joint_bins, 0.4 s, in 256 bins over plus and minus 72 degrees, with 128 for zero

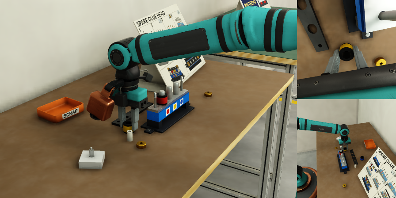R joints 16 -1 109 0 72 -92, 615 -157 24, 0 0 -100, -97 24 0, 33. Camera 205 878 573, 29 -87 -39, -95 -31 -1

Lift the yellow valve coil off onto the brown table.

128 128 128 128 128 128 111
